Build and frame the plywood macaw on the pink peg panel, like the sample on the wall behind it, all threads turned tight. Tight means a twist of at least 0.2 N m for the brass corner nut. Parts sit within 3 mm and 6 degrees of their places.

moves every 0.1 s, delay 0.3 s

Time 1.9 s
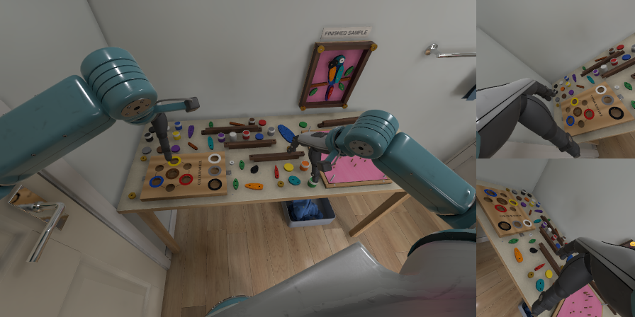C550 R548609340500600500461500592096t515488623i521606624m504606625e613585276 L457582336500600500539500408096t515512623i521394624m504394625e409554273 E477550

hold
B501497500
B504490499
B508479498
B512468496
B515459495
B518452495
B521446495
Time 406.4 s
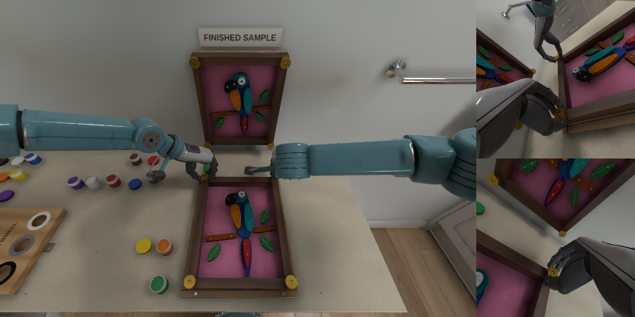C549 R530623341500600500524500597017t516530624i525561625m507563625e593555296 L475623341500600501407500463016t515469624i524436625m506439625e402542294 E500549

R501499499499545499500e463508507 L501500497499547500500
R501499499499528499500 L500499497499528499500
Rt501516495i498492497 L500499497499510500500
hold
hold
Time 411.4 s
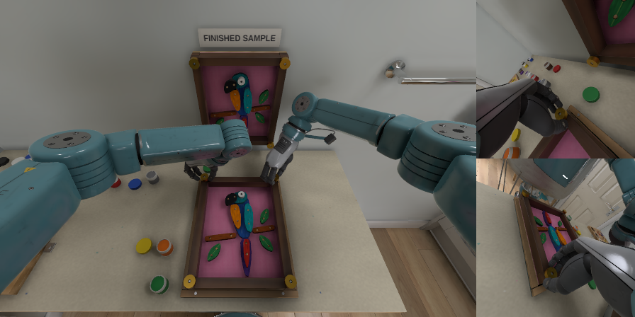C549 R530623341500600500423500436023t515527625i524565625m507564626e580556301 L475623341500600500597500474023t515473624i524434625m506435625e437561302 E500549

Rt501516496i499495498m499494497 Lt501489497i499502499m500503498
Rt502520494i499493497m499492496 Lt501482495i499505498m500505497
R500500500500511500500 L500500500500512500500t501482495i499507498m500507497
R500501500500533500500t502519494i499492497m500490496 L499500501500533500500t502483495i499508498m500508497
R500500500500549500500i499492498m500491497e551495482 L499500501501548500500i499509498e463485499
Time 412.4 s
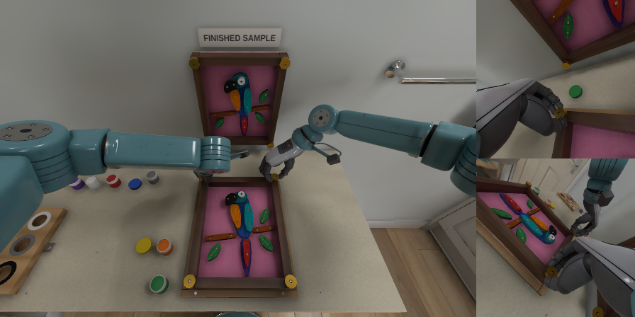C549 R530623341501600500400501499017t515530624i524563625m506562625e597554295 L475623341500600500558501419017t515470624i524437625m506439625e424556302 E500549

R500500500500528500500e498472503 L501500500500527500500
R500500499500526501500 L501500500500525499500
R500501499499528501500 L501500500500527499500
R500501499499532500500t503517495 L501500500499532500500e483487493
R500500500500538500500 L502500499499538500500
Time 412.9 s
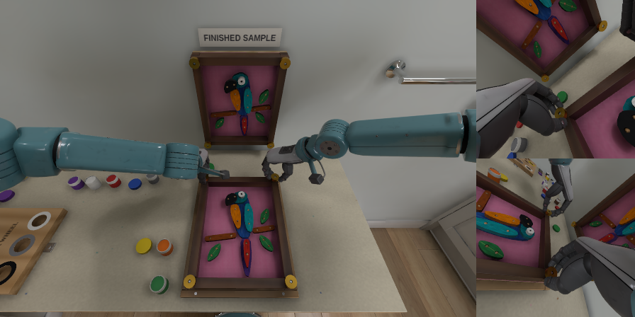C549 R531623341501600500416501555017t515530624i524563625m506562625e603541293 L475623341500600500503500400017t515470624i524437625m506439625e410551297 E500549

R500500500500545500500e493524502 L502501498499544500500e490478496
R500500500501544500500 L501500498499542499500
R500500500501534500500 L501500498500533499500
R500500500500526500500 L501500498500525499500
R500500500500523500500e485506508 L501500498499522500500e512485505
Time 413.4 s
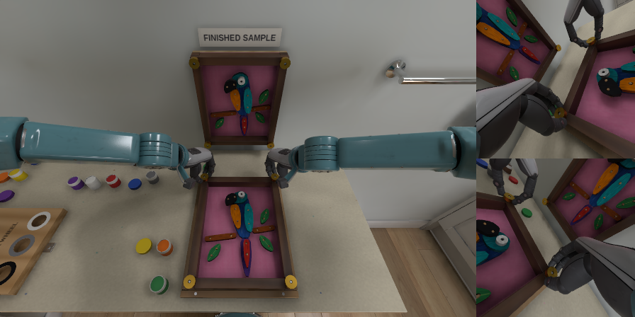C549 R530623341500600500467500595018t515530624i524563625m506562626e603547292 L475623341499600500440499420017t515469624i524437625m506438625e402543294 E500549

R500500500500522500500t503516495i499493498 L501500499499520500500e502504501
R500500500499521500500 L502500498500520500500e493523496
R500500500499520499500 L501500498500520500500e491532494
R500500500499525499500 L501500498499524500500e496538495
R500500500500534500500 L501500498499534500500
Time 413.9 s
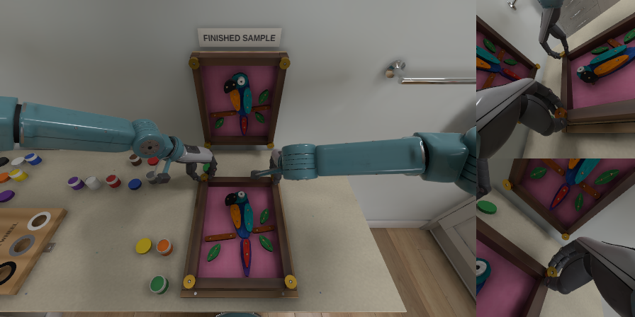C549 R530623341499600501512499599018t515530624i524563625m506562625e596553296 L475623341500600501412500453017t515469624i524437625m506438625e404536296 E500549

R500500500500543500500 L501500497499542500500
R500500500499549500500e460515508 L501500497499549500500
R500500499499548500500e460509508 L501500497499548500500
R500500499499531499500 L501499497499531500500
hold
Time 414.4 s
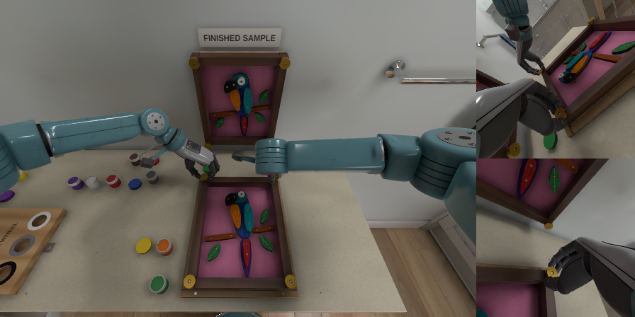C549 R530623341499600501565500576018t515529624i524562625m506561625e584558299 L475623342500600501400500509017t515469624i524437625m506438625e405552295 E500549

hold
Ri499494498m500493497 Lt503484495m499506497
Rt501508498i499497499m500496498 Lt501492498i499504499m500503499
Rt500499500i500501500m499500500 Lt500501500i500499500m501500500
Rm500501500 Lm501499500
Rt500498500i500501500m500502500 Lt500501500i500498500m500498500
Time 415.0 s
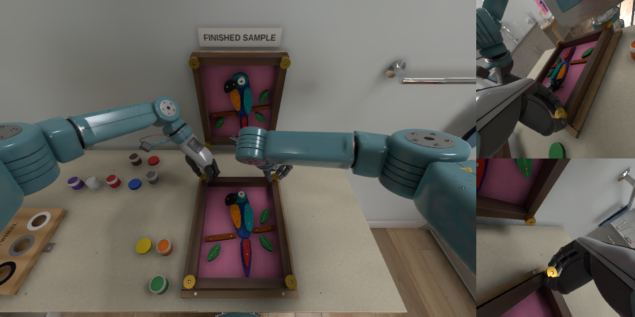C549 R530623341500600500588500548018t515529624i524562625m507561625e574560301 L475623341501600501410500544017t515470624i524437625m506439625e416555299 E500549

Rt500498500i500502500m500502500 L499500498499500500500t500501500i500497500m500497500
Rt500497500i500503500m500503500 Lt501502500i500496500m500496500
Rt500497500i500505500m500506500 Lt501503499i500496500m500496500
Rt500498500i500503500
Ri500502500m500503500 Lt500501500i500498500m500497500
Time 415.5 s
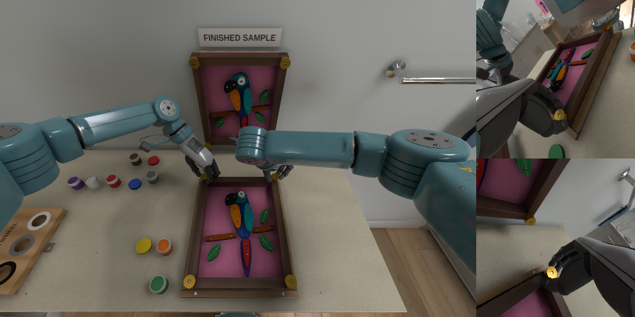C549 R530623341500600500588500548023t515526624i524565625m506564626e573560301 L475622341501600500410501544024t514474624i524435625m507436625e416555299 E500549

hold
R500500500500487500500 L500501501500486501500
R500500501500466500500 L500501501500465501500
R501499500500454500500e536484495 L500500500500454500500
R501499499500455500500 L500499499500455499500e469481487
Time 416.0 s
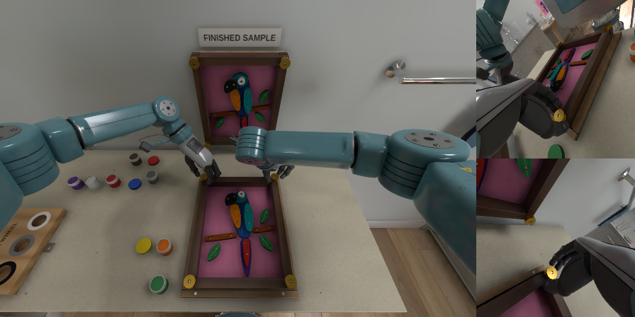C549 R530623341500600500587500550030t515524624i524569625m506569626e573560301 L475622341500600500409500542030t515476624i524431625m507431625e416555299 E500549

R500500500500460501500 L500499499500460499500
R500500500500466501500 L500500500500466500500e491471499
R500500500500471501500 L501500500500470500500e497476501
R500500500500473500500 L501499499500472499500e495491498
R500499501500472500500 L500500499499472499500e492510494
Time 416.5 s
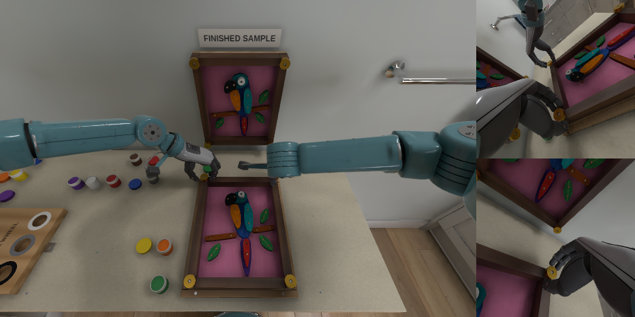C549 R530623341500600500530500595030t515524624i524569625m506569626e589554299 L475623341499600500405500470030t515476624i524431625m507431625e402549294 E500549

R500500500500470500500 L500500500500469500500
R501500500500463500500e519485491 L500500501500462500500e497527494
R501501499499456500500 L500499502501455500500
R500500500499456501500 L499499502501455500500
R500500500499460501500e496470504 L500499502501459500500
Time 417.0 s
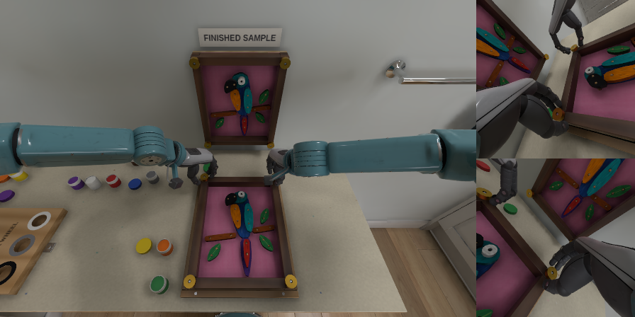C549 R530623341501600500476500597030t515524624i524569625m506569626e600550294 L475623340499600499433499425030t515476624i524431625m507431625e399546292 E500549

R500500500500468501500 L501500501501467500500
R500499502501475500500e490484506 L501500500500474500500
R500499502501478500500e500507500 L500500500500478500500
R499500501500476500500e506527496 L500501500500477500500
R500501499499472500500e506540494 L500501500500472500500e523506509
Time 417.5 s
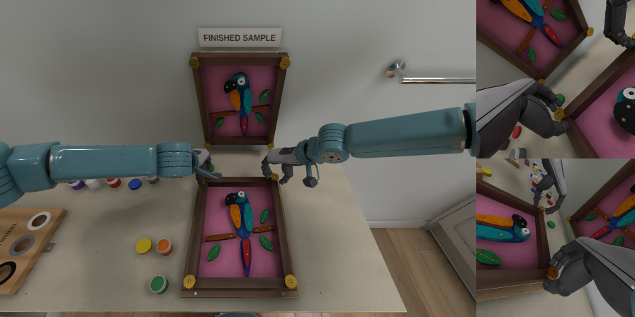C549 R531623341500600500420500559030t515524624i524569625m506569626e602537294 L475622341500600500498500400030t515476624i524431625m507431625e405558293 E500549

R500500499500467500500 L501500500500468501500e528503511
R501500500500460500500 L500500500500461501500
R499500500500451500500 L500500500500453500500e541511508
R499500500500446500500 L500501499499447500500e544502509
R499500500500445500500 L500500500499446500500e545488511
